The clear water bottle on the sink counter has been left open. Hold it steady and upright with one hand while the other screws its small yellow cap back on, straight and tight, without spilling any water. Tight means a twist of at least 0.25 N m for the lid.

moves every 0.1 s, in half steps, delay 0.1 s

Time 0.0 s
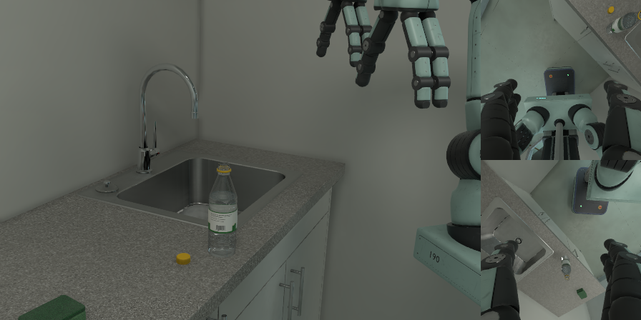C517 R558532556500600500535500406152t500408677i515590678m485590678e642489569 L564535460500600500465500594152t500592677i515409678m485409678e643490427

hold
R486500493t500504500i500497500m500497500 L495508504501504504500t500496500i500504500m500504500
R466500479t500507500i500493500m500493500 L488522513501512508500t500493500i500508500m500508500
R445502466t500510500i500490500m500490500 L480534521501518513500t500490500i500510500m500510500
R432506459t500510500i500490500m500490500 L474542526502522516500t500490500i500510500m500510500
R423506453t500509499i500490499m500490499 L471546529506524519500t500491500i500510500m500510500
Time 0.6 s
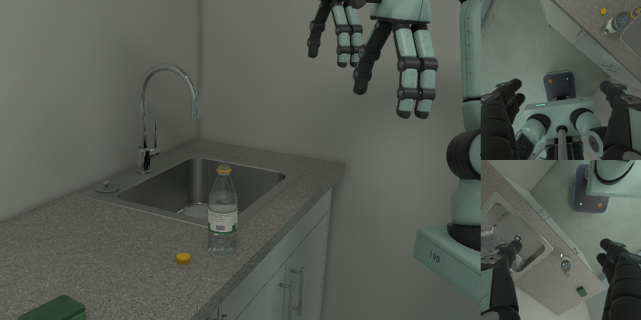C517 R550533551500600500535500406141t500417677i515581679m485581679e635489568 L561540463494600501475498597141t500583677i515419678m485419678e644490426

R417506449t500507499i500490499m500490499 L471550529506526521500t500493500i500510500m500510500
R414508446t500506500i500490500m500490500 L469552530507528523500t500494500i500510500m500510500
R414512446t500506500i500490500m500490500 L468552528507528523500t500494500i500511500m500511500
R414514446t500507500i500489500m500489500 L469552530509528522500t500493500i500510500m500510500
R414516448t500508500i500489500m500489500 L470552527510528524500t500493500i500504500m500504500
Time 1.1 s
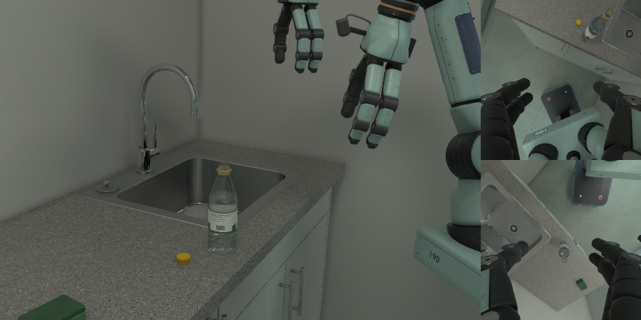C517 R528535538501600500535500406113t500429677i515565678m485565678e611492564 L553553471477597510500490600113t500571677i515435678m485435678e647489423

R414520448t500508500i500489500m500489500 L470552527512528523500t500492500i500503500m500503500
R416522447t500508500i500488500m500488500 L470552527512526523500t500502500i500501500m500501500
R417526449501496502500t500508500i500488500m500488500 L468552528512526523500t500497500i500507500m500507500
R418532451501490502500t500509500i500488500m500488500 L468552528512526525500t500501500i500501500m500501500
R418538451499484503500t500509500i500495500m500495500 L468552528514524524500t500496500
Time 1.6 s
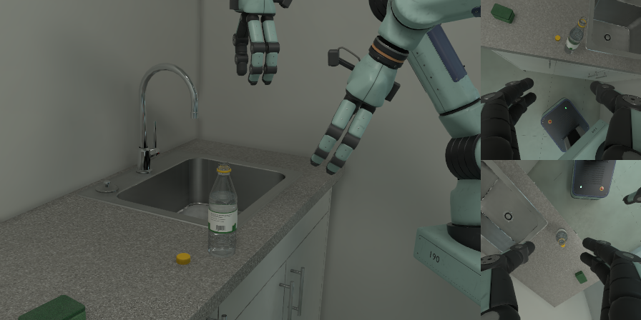C517 R505541524501600500537500407083t500441677i515547678m485547678e586501553 L544567479462589526527484595101t500565677i515442678m485442678e647490418

R422544452498478501500t500509500i500495500m500495500 L467554526517524526500t500495500i500502500m500502500
R426552456500474500500t500509500 L467554526517522526500t500488500i500508500m500508500
R429560457501470502500t500505500 L467556526517520526500t500498500i500499500m500499500
R435570462499468503500t500505499i500495499m500495499 L468556528518518527500
R443576467499468503500t500501500i500499500m500499500 L468558528518516529500
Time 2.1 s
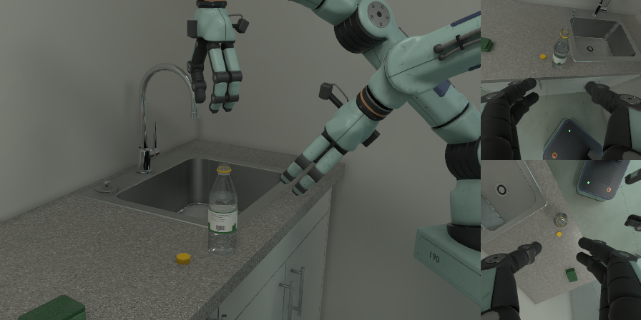C517 R486555512501600500557500418065t500453677i515541678m485541678e566515538 L535581488451574546549480585092t500558677i515444678m485444678e639494412

R452584472501468502500t500504500 L468556528519514531500
R461588477501468502500t500505500i500497500m500497500 L467556526519510531500
R469594482498468501500t500511499i500492499m500492499e478530520 L469554525519506531500
R478596487498468501500t500501500i500501500m500501500e482524531 L470552527520504533500
R484598493499468503500e486520536 L472548526520500533500e422570484
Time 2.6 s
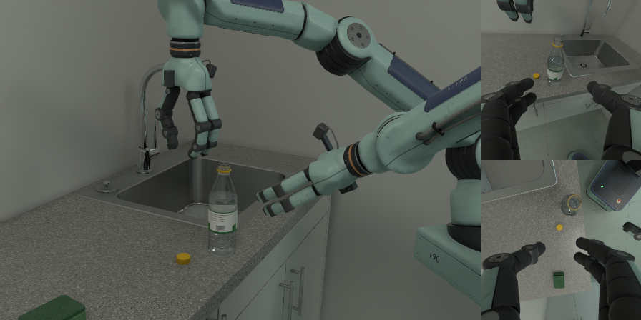C517 R475579506501600500578499438051t500462676i515535677m485535677e557527534 L526595495439550561562483577098t500561677i515441678m485441678e622507402

R489598494499468503500 L475546523518496534500
R497598497498468501500 L479544522515494533500
R500600500500470500500 L478542520513490533500
R501600502500478500500 L481538516513490533500
R503594501 L484534515511488532500
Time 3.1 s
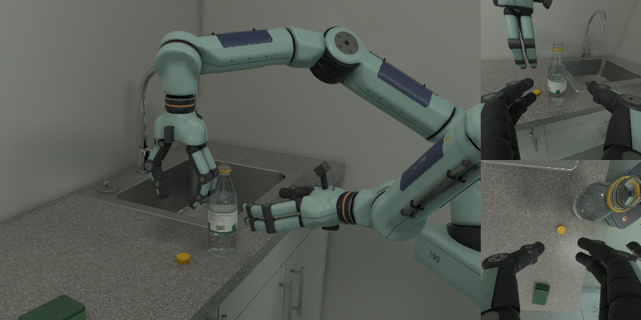C517 R473605504501600501593500462059t500458676i515540678m485540678e553533542 L519606501425522562562491578098t500561677i515441678m485441678e603526401

R503582503 L486526512508488529500
R505570502 L489520511505490524500
R505556502 L490518508503492518500
R503542501 L490518508503496512500
R501524502 L492514507502498506500
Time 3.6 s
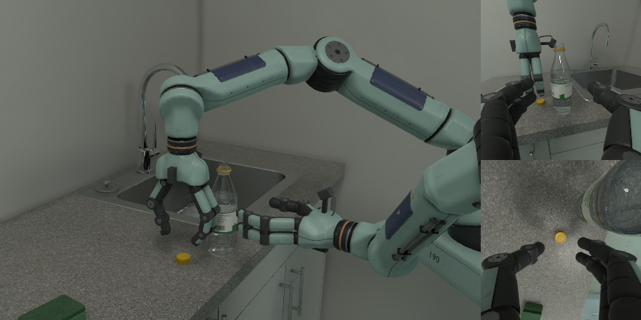C517 R474625505501600500593500464059t500458676i515540678m485540678e550538547 L516612504418502557557500582098t500561677i515441678m485441678e590545404

R500510500
hold
hold
hold
R499520503t500502500i500498500m500498500e496512510 L500500500
R500540504t500505500i500495500m500495500
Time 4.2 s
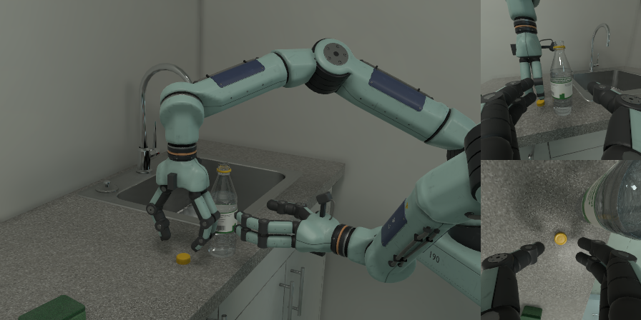C517 R474627505500600500593500464059t500458676i515540678m485540678e550539547 L515613505417500556556500583098t500561677i515441678m485441678e588549405

R498552505
R498546501t500505500i500495500m500495500
R500538500t500505500i500495500m500495500
R500528500t500503500i500498500m500498500
R501516502t500509498i500493499m500493499
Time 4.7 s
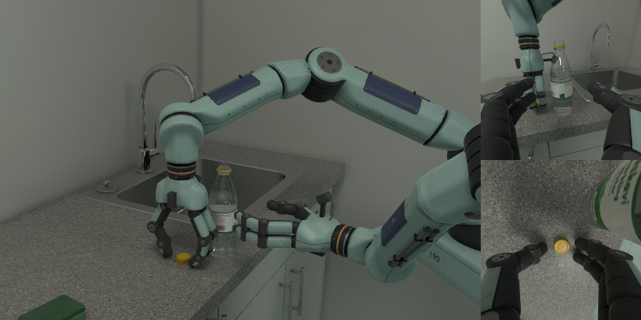C517 R474638506501600500593500464047t500465676i515534678m485534678e547545549 L515613504417500556556500583098t500561677i515441678m485441678e588549405

Rt500514496i500489498m500489498
Rt500514497
Ri500491499m500492499
Rt500490503i500505502m500505502
Rt500487504i500506503m500508503
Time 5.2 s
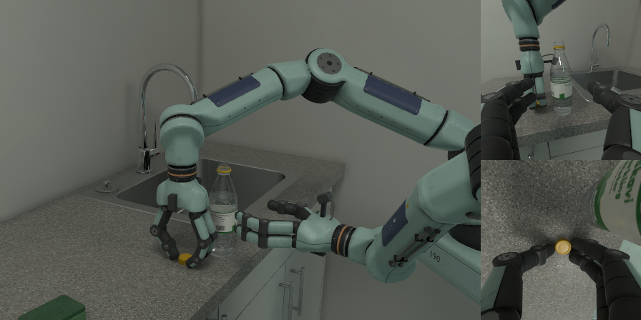C517 R474638505501600500593499464025t500478673i515527676m485525676e547545549 L515613504417500556556500583098t500561677i515441678m485441678e588549405

Rt500493503i500504502m500502502 Lt500497500i500503500m500503500
R499514503t500496502m500498501 Lt500494500i500506500m500506500
Rm500497501 Lt500491500i500510500m500510500
Lt500500499i500501500m500501500
Rm500496501 Lt500495500i500504500m500504500
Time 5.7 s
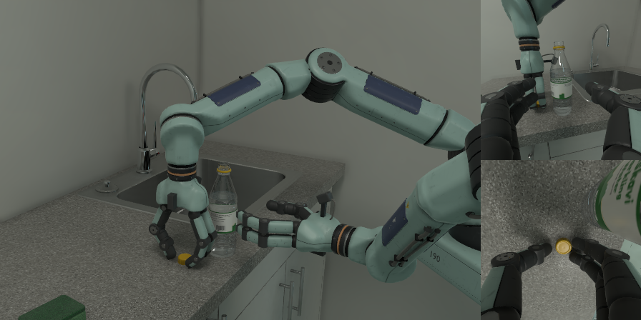C517 R474638505500600500593500464033t500472676i515529677m485527677e547545549 L515613505417500556556500583087t500555677i515446678m485446678e588549405

Lt500502500
Lt500498500i500505500m500505500
Rm500495501 Li500500499m500500499
Rm500495500 Lt500492499i500504499m500504499
Lt500499500i500501500m500501500
Rm500495500 Lt500499500
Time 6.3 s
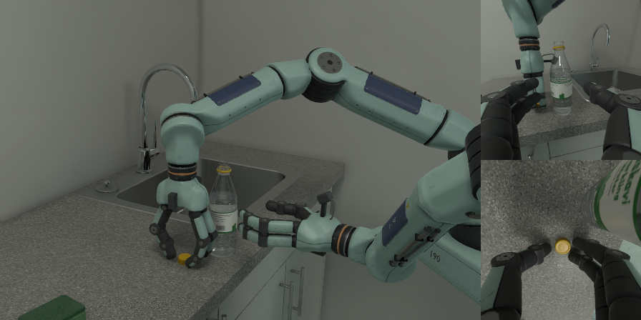C517 R474638505501600499593499464034t500471676i515530678m485525678e547545549 L516613505417500556556500583079t500552677i515451678m485451678e588549405

Lt500501500
Rm500495500 Lt500499500
Rm500495500
hold
Rm500495500
Rm500495500
hold
Rm500495500
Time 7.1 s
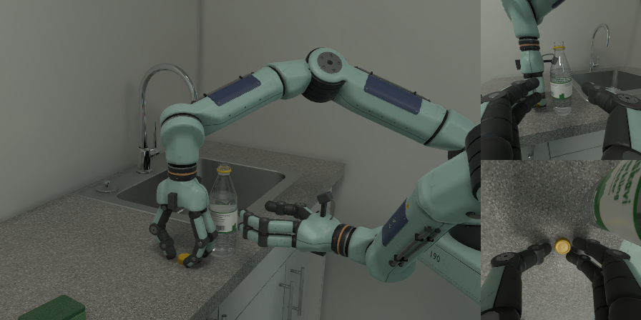C517 R474638505500600500593499464031t500471676i515530678m485520678e547545549 L515613505417500556556500583076t500550677i515451678m485451678e588549405

hold
Rm500495500
hold
Rm500496500
Rm500496501
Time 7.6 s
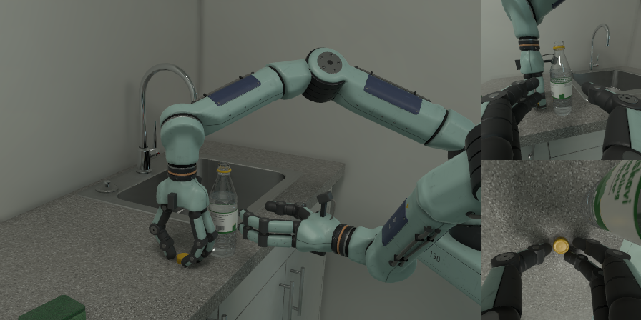C517 R474638505500600500593500464029t500472676i515531678m485516678e547545549 L515613505417500556556500583076t500550677i515451678m485451678e588549405

Rm500496501
Rm500496500
Rm500495500
Rm500495500
Rm500495500
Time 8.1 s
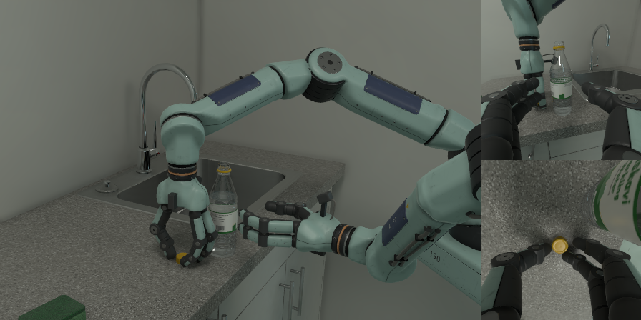C517 R474638505500600500593499464028t500471676i515531678m485513678e547545549 L515613505417500556556500583076t500550677i515451678m485451678e588549405

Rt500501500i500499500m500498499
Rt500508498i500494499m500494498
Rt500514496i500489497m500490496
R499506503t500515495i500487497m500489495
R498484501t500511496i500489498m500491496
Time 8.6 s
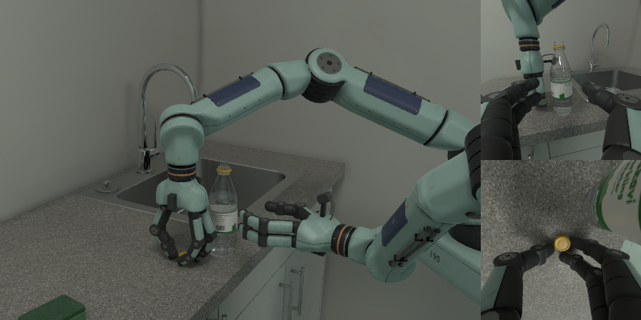C517 R474638505501600500593500464014t500479674i515526676m485505675e547545549 L515613505417500556556500583076t500550677i515451678m485451678e588549405

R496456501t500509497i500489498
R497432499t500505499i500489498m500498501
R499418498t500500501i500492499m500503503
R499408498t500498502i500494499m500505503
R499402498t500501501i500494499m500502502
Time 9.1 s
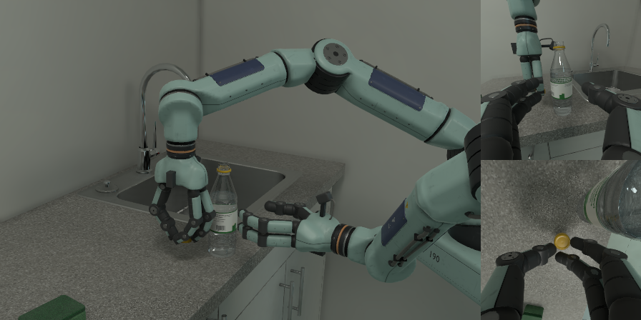C517 R473624506500600500593500464011t500480674i515526678m485501675e550540547 L515613505417500556556500583076t500550677i515451678m485451678e588549405

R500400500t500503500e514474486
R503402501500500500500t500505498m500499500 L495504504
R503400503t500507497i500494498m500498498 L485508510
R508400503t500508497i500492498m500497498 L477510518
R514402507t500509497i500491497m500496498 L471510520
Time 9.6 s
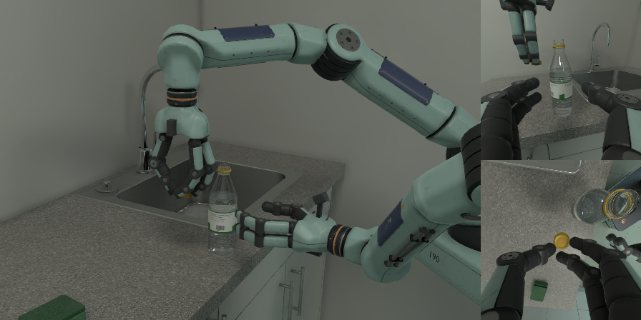C517 R474600506500600500593500464011t500480675i515525678m485502676e554531544 L514613506417500556556500583076t500550677i515451678m485451678e587550406

R522406513502502499500t500510497i500489497m500496499 L467508524
R532412521502504499500t500511496i500487496m500496498 L461506526e490506534
R548432528500508500500t500510496 L459504527
R561464540500510500500t500511496i500485496m500496499 L463502526
R564496541499510498500t500509497i500486496m500498500 L470500523
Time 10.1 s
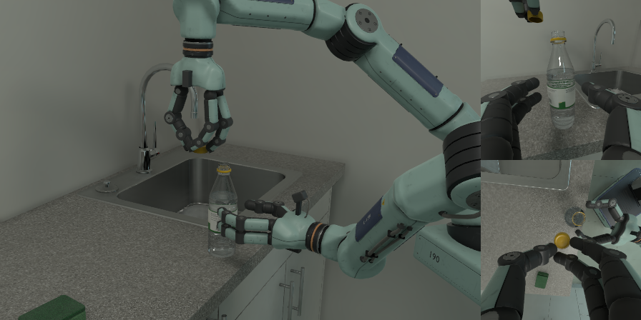C517 R482575511499600500592501460006t500482675i515525678m485497673e562520544 L503615513417500556556499583076t500550677i515451678m485451678e584553414

R554520532501510497500t500511496i500485495m500497499 L475500519
R539530523501508497500 L477500513
R528530515499506498500t500509497i500486496m500499500 L482500509
R516520508t500508497i500487496e511496522 L490500506
R508510503t500503499i500491498m500504502e503502512
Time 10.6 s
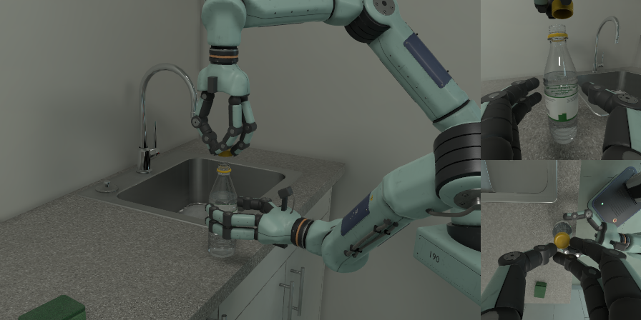C517 R494581518500600500589500454006t500482675i515525678m485496674e573511557 L497615517417500556556500583076t500550677i515451678m485451678e583555419

hold
hold
Ri500492498m500501501
Lt500498500i500502500m500502500
Lt500495500i500505500m500505500
R499500496
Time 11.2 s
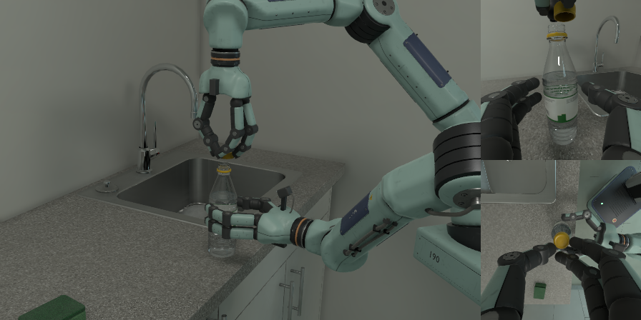C517 R494581518500600500589500454009t500480676i515524678m485500676e574511558 L497615517417500556556500583076t500550677i515452678m485452678e583555419

R498500494 Lt500495500i500505500m500505500
R498500494 Lt500495500i500505500m500505500
R497500493 Lt500495500i500505500m500505500
R497500493 Lt500495500i500505500m500505500
R495500493 Lt500497500i500502500m500502500
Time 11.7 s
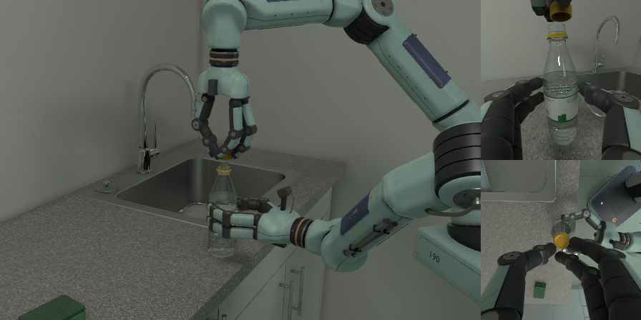C517 R494581517500600500589499454009t500480676i515524678m485499676e573512557 L497615517417500556556500583061t500542677i515459678m485458678e583555419

R496500495 Lt500491498i500506499m500507499
R499500496 Lt500485497i500511498m500511498
Lt500483496i500513497m500513497
R499498498 Lt500482496i500515497m500515497
hold
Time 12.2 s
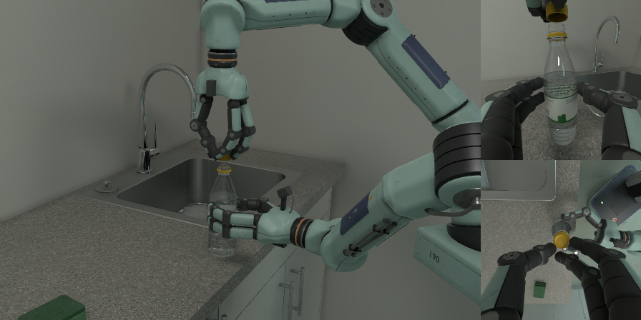C517 R493581516500600500589499454009t500480676i515524678m485499676e572512556 L497615517417500556556500583056t500539676i515461678m485461678e583555419

hold
hold
R503504497
R503510497
R503512497
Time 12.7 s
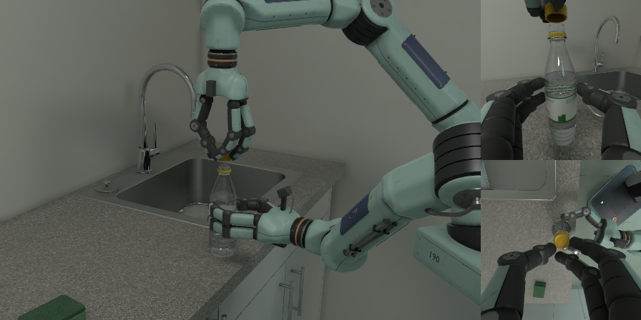C517 R493582515500600500589500454009t500480676i515524678m485499676e572512556 L497615517417500556556500583053t500538676i515462678m485462678e583555419

R502512499
R500510500
R500510500
R500508500
R500506500
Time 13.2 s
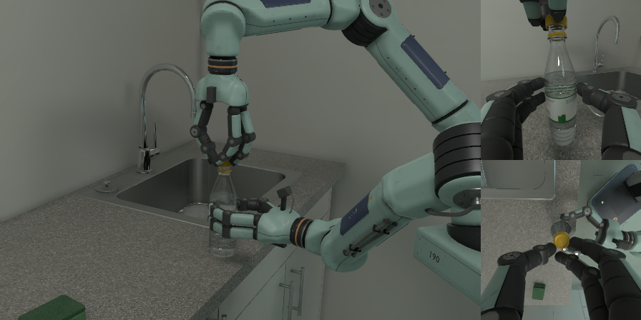C517 R493585515500600500589500454009t500480676i515524678m485499676e572513557 L497615517417500556556500583053t500538676i515462678m485462678e583555419

hold
hold
hold
Rt500504499i500494498
Rt500501500i500498500
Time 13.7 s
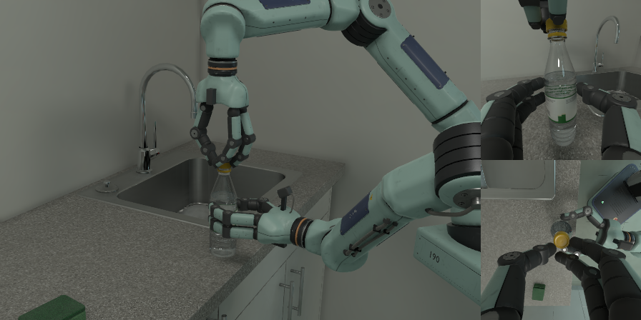C517 R493585515500600500589500454009t500480676i515525678m485499676e571513557 L497615517417500556556500583053t500538676i515462678m485462678e583555419

Rt500499500i500501500
Rm500501500
Rt500499500i500501500m500502500
Rt500499500
Rt500497500i500503500m500504500
Rt500493500i500506500m500510501
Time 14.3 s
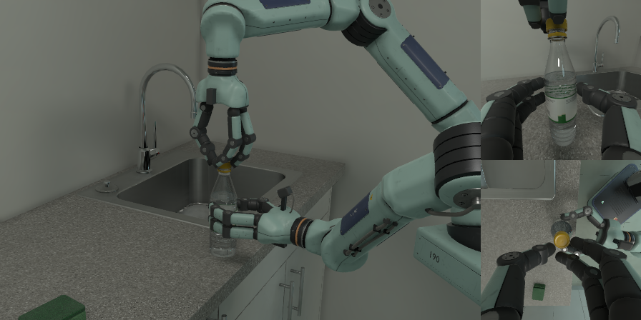C517 R493585515500600500589500454012t500479676i515527679m485501676e571513557 L497615517417500556556500583053t500538676i515463678m485462678e583555419

Rt500490501i500509500m500518502
Rt500489501i500509500m500521502
Rt500493500m500521501
Rt500497500i500502500m500515501
Rt500500499i500499499
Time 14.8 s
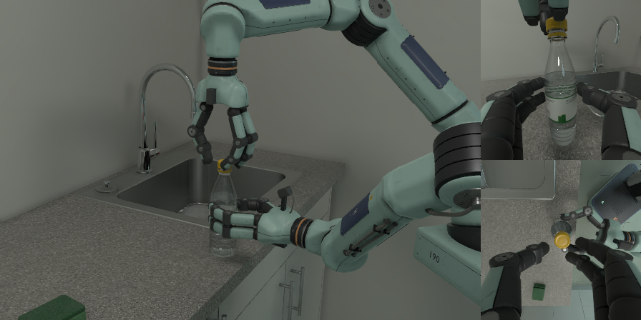C517 R493585515500600500589500454041t500466677i515537679m485523678e571513557 L497615517417500556556500583053t500538676i515463678m485462678e583555419

Rt500501500i500498499
Ri500497500
R503500501i500497500
R503500503i500497500
R501500504i500497500
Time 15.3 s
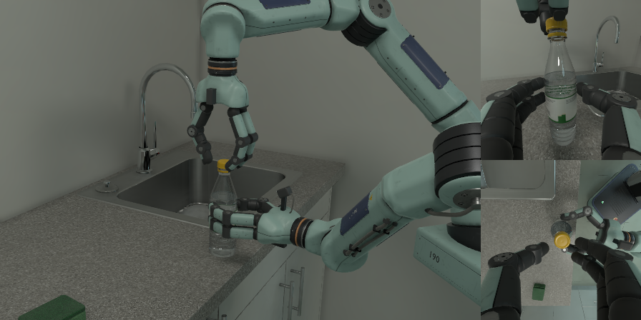C517 R493585515500600500589500454044t500467677i515534678m485531678e571513557 L497615517417500556556500583053t500538676i515463678m485462678e583555419

R500502506
R503504507
R504504509
R503502507
R503502507
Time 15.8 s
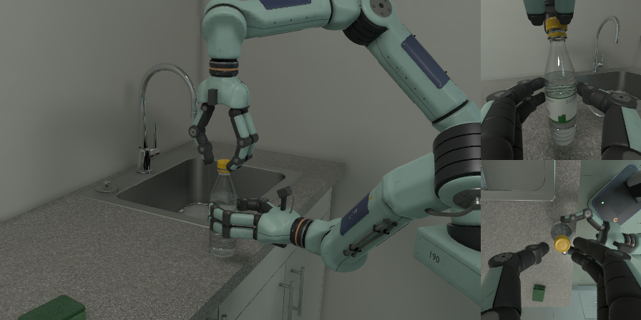C517 R494586517500600500589500454042t500467677i515532678m485531678e572512558 L497615517417500556556500583053t500538676i515463678m485462678e583555419

R502502506
R502502506
hold
hold
hold
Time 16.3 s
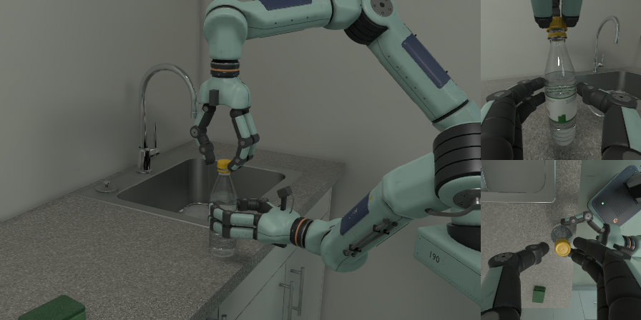C517 R494587518500600500589500454042t500467677i515532678m485531678e573512559 L497615517417500556556500583053t500538676i515463678m485462678e583555419

Rt500503500i500496500m500496500
Rt500505500i500495500m500495500
Rt500505500i500495500m500495500
Rt500505500i500495500m500495500
Rt500505500i500495500m500495500
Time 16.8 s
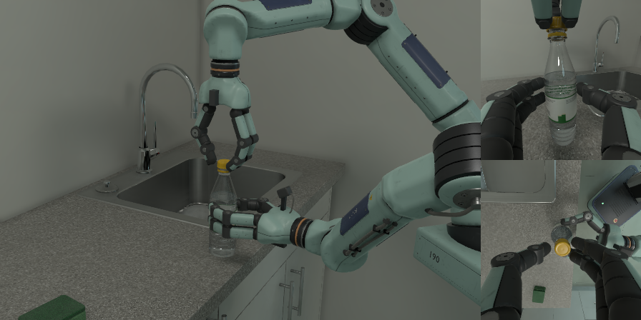C517 R494587518500600500589500454034t500471677i515527678m485527678e573512559 L497615517417500556556500583053t500538676i515463678m485462678e583555419

Rt500505500i500495500m500495500
Rt500505500i500499500m500495500
Rt500502500m500494500
Rt500503499i500496499m500497499
Rt500512496i500489497m500491497
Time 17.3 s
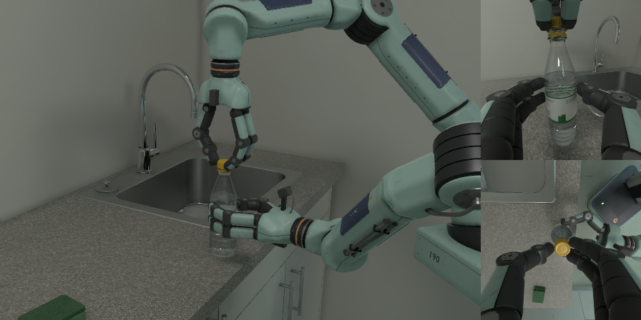C517 R494587518500600500589500454024t500476677i515524678m485522679e573512559 L497615517417500556556500583053t500538676i515463678m485462678e583555419

Rt500516493i500486495m500488495
hold
Rt500516494i500487496m500488496
Ri500486496m500488496
Rt500516494
Rm500487495
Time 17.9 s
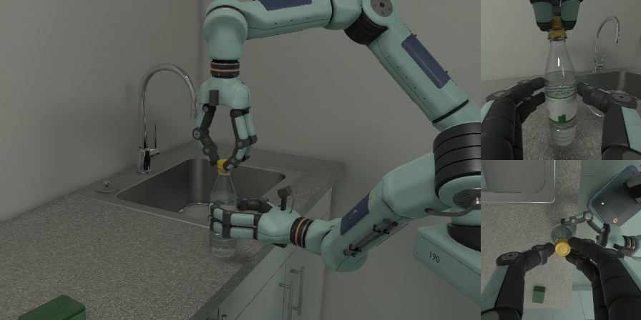C517 R494587518501600500589499454020t500478676i515522678m485520678e573512559 L497615517417500556556500583053t500538676i515463678m485462678e583555419

Rt500517493i500485495
R500498500501502502500t500518493m500486495
R500502500501516502500
R500504500500532500500t500519493i500484495
R501504502500556500500m500485495
R499504503500574500500t500521492i500482494m500484494
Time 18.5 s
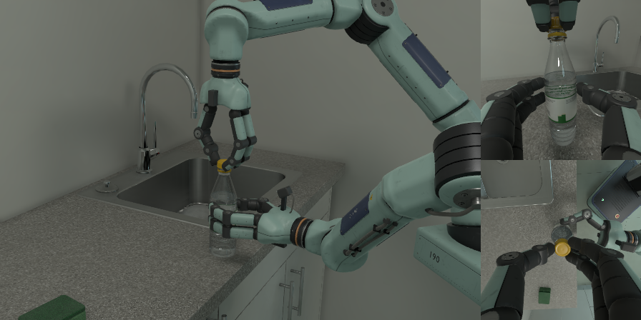C517 R494587518500600500583500444020t500478676i515522678m485520678e573512559 L497615517417500556556500583053t500538676i515463678m485462678e583555419

R501504502500584500500t500521491i500482493m500483494
R501504502500586500500
R501504502500586500500e502498499
R501502502500586500500
R501504502500586500500
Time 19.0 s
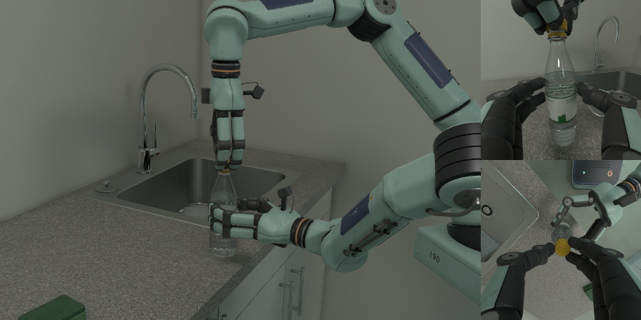C517 R494587519500600500524500403019t500479676i515522678m485520678e574510557 L497615517417500556556499583053t500538676i515463678m485463678e583555419

R501504502500586500500
R503504501500586500500
R503504501502586499500
R503504501502586499500
R500504500500586500500
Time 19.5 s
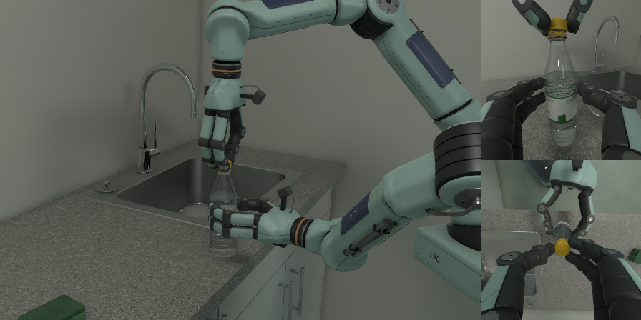C517 R495587519500600500449500414019t500478676i515521678m485520678e576509556 L497615517417500556556499583053t500538676i515463678m485463678e583555419

R502504499500586500500
R503504501500588500500
R502504499500586500500
R502504499500586500500e501498497
R502504499500586500500
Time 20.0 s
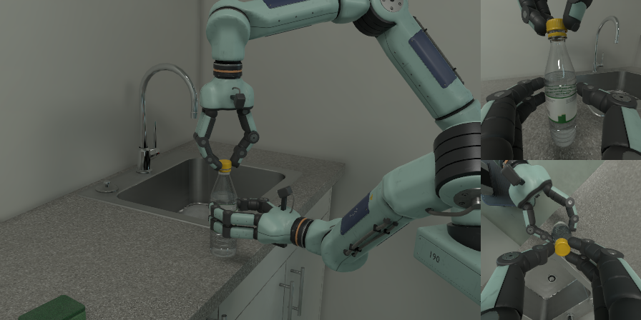C517 R495587519500600500403500475019t500478676i515521678m485520678e577507553 L497615517417500556556500583053t500538676i515463678m485463678e583555419

R500504500500586500500
R499504498500586500500
R501504497500586500500
R502504499500588500500
R500504500500590500500
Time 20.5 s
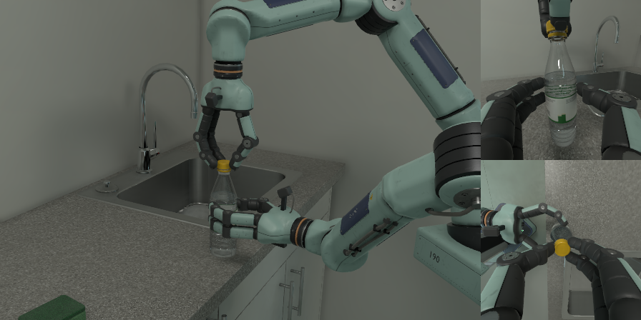C517 R496587519500600500414500551019t500478676i515521678m485520678e578506551 L497615517417500556556500583053t500538676i515463678m485463678e583555419

R499504498500590500500
R499504498502590499500
R499504498502590499500
R499504498500588500500e500500494
R498504501500588500500
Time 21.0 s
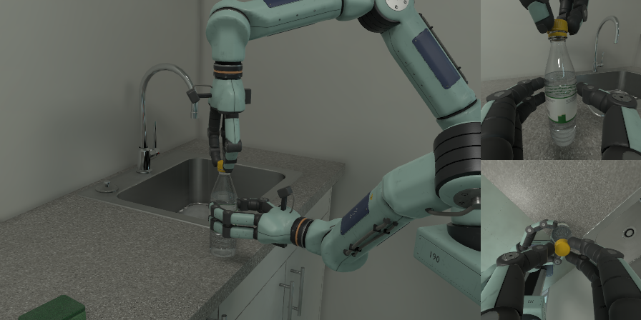C517 R496587518500600500478500598019t500478676i515521678m485520678e578505548 L497615517417500556556500583053t500538676i515463678m485463678e583555419

R498504501500584500500
R497504499500578500500
R497502499500566500500
R498502501500554500500
R501502502500534500500
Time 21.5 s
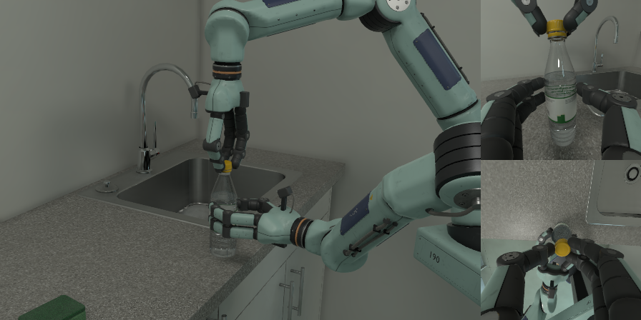C517 R495588518500600500547500588019t500479676i515521678m485520678e578505546 L497615517418500557557500582053t500537676i515462678m485462678e583555419

hold
hold
Rt500518493i500485495m500486495 Lt500488497i500511498m500511498
R500500500t500508497i500494498m500494498 Lt500495499i500505499m500505499
Rt500499500i500500501m500501500 Lt500501500i500499500m500499500
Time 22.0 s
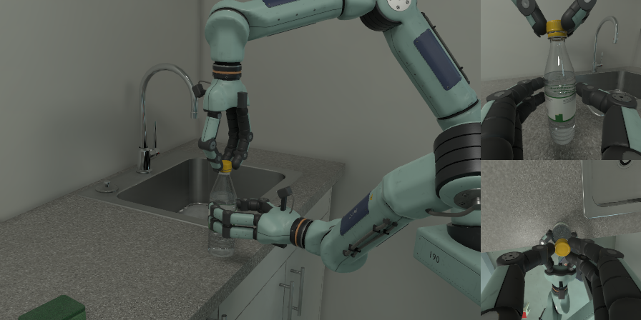C517 R495588518500600500559500581019t500479676i515521678m485519678e579505545 L497615517418500557557500582052t500537676i515462678m485462678e583555419

R500498500i500501500
L500500500500498500500i500499500
R502496499t500500499i500501500m500500499 L502500499t500500499m500499500
R502486499t500498500i500502500m500502500 L509500494t500501500i500498500m500498500
R505474502t500494500i500506500m500507500 L515500490t500506500i500494500m500495500
